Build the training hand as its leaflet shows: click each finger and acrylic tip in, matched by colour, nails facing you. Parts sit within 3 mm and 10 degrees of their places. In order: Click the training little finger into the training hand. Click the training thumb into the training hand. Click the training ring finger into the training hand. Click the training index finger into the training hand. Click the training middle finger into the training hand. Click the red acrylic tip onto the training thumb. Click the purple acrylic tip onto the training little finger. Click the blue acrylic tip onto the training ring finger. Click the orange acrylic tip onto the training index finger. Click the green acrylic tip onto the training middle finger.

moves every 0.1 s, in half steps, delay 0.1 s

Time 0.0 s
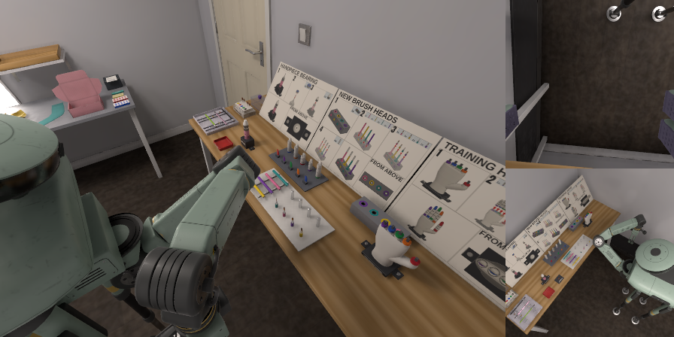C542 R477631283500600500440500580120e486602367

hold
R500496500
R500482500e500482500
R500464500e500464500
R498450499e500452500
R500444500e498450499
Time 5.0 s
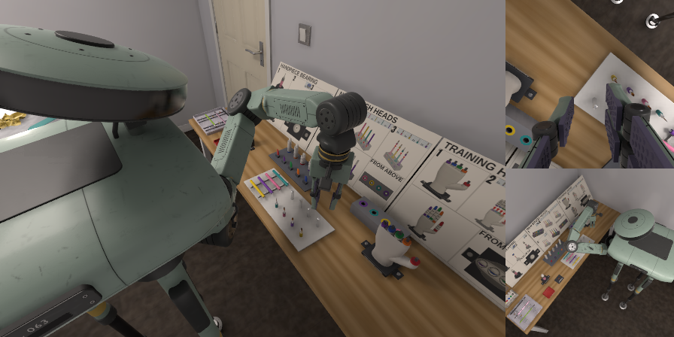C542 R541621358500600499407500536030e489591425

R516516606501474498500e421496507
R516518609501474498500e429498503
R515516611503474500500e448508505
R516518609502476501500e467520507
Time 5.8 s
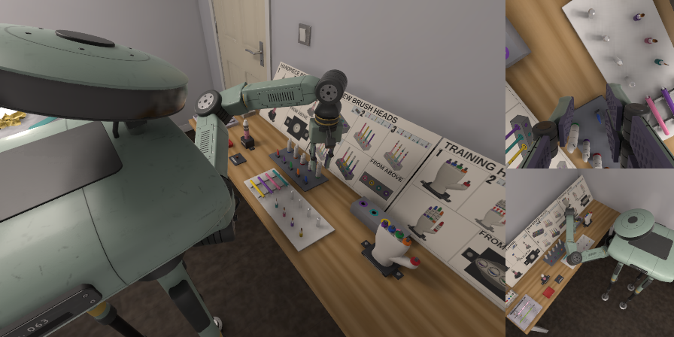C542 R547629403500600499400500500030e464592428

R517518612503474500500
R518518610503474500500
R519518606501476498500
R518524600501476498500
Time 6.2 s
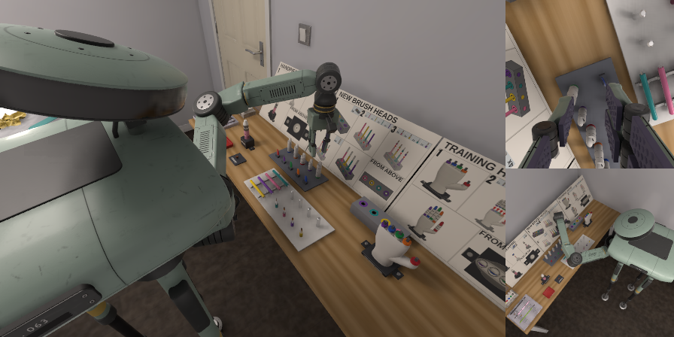C542 R550632425499600499402499482030e463594428

R515534588503476500500
R512546560503474500500
R507554531503474500500
R504548511501474498500
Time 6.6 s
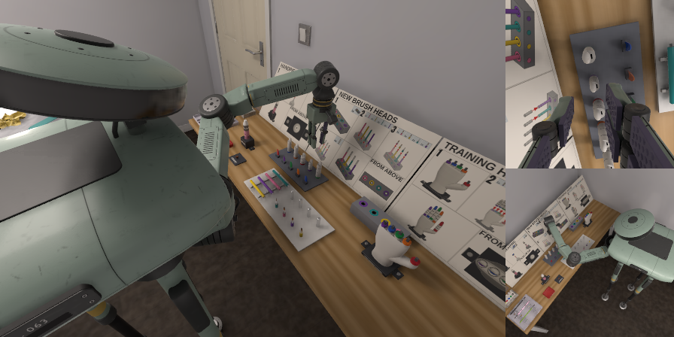C542 R553639443499600499406499465030e466597430

R503534502501476498500
R503518500501486498500
R501506498
hold
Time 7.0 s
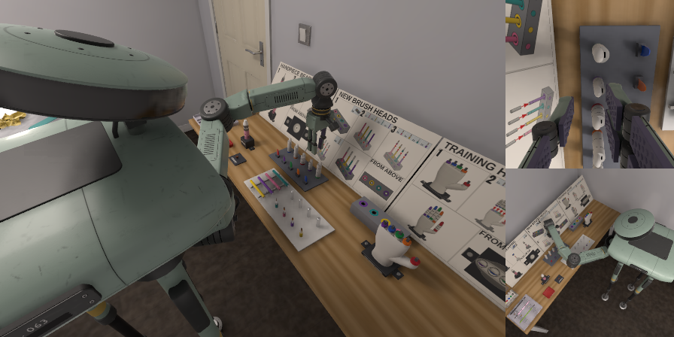C542 R554646445500600500413500451030e465600430

R500498500500500500500
R498502499
R493522499
R486544499
R482564501
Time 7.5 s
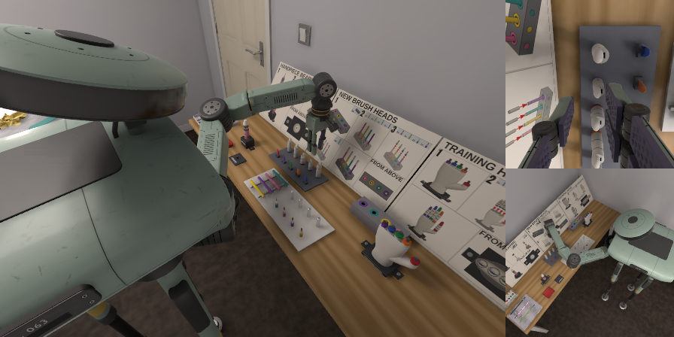C542 R553648444500600500413500451030e465601431

R484570500500498500500
R490564500
R496546499
R499522502
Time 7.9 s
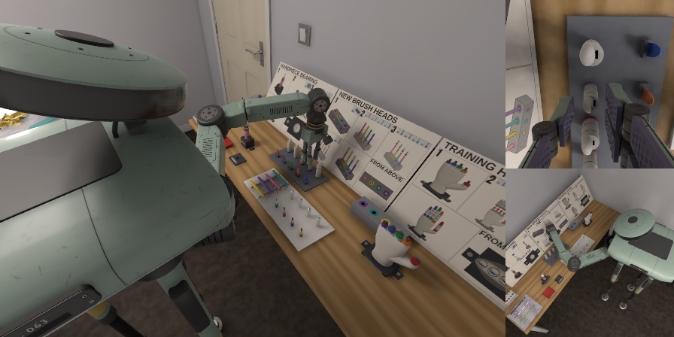C542 R550661445500600500414500450030e461607432

hold
hold
R500500500500500500483
hold
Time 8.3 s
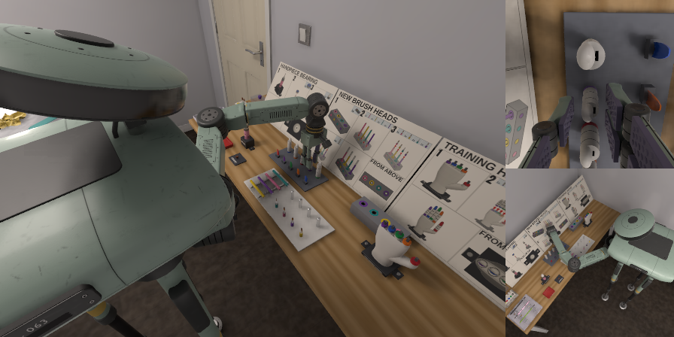C542 R550664445500600500413500450030e460609432

hold
hold
hold
hold
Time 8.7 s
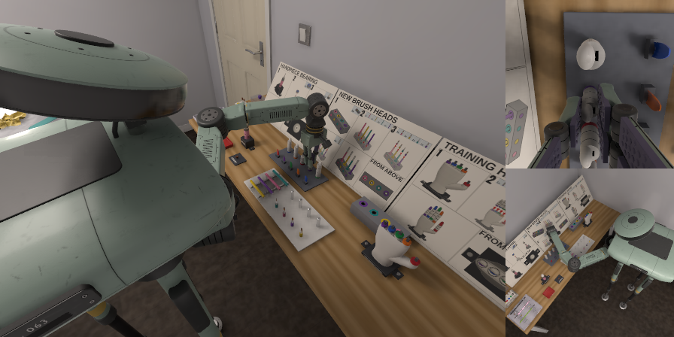C542 R550664445500600500414500450015e460609432

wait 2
R500482500
R500462500
R500434500
R501416498500500500493
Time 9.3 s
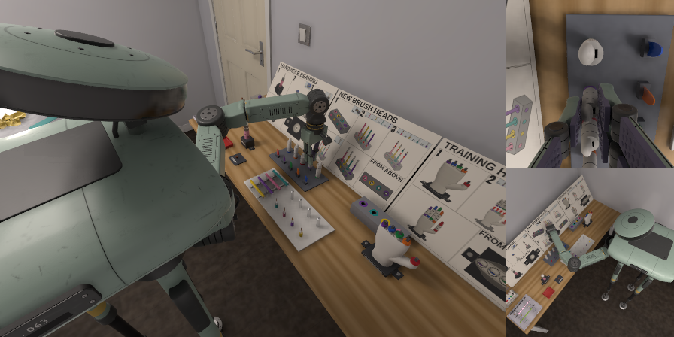C542 R550659445500600500414500450014e460607432

R502402494500500500493
R505396487500500500493
R514406463
R522426439
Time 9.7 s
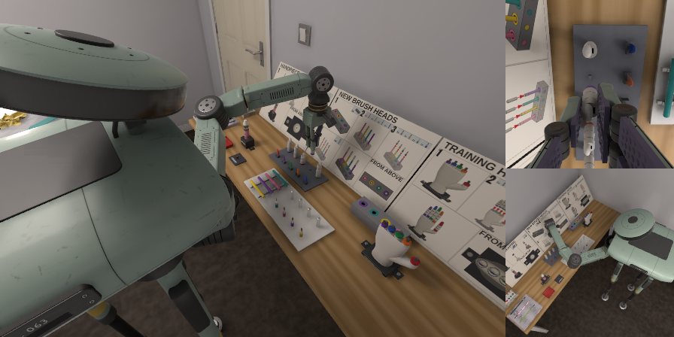C542 R550639443501600500414501450014e462598429

R530452417500500503500
R536470401
R537484397
R538488396
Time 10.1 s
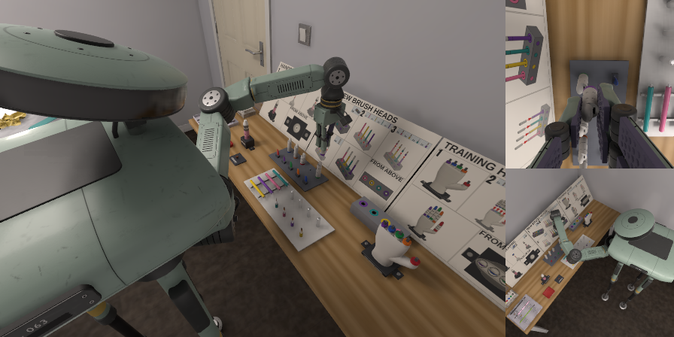C542 R557629425499600501414500450014e468590427

R537488394
R537488397
R537488397
R537490397
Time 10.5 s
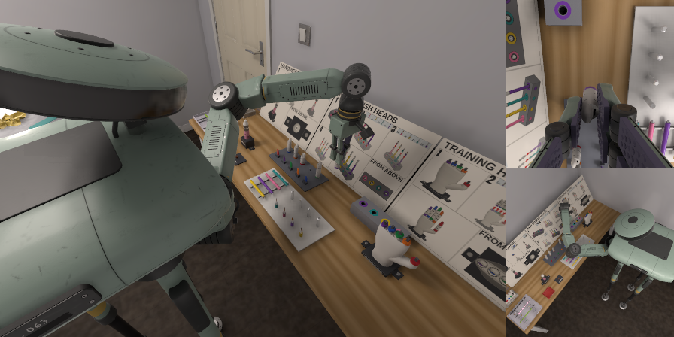C542 R564627404499600501414500450013e477585425

R537488394e568498487
R537488394498498499500e572504485
R537490397
R538490400e575498472
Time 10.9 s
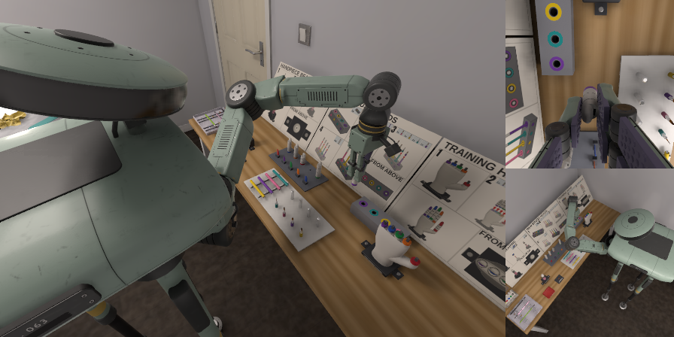C542 R572625382500600500414500449013e491583421

R538492400e582510473
R537498404e577506469
R532502421e559496467
R525502433
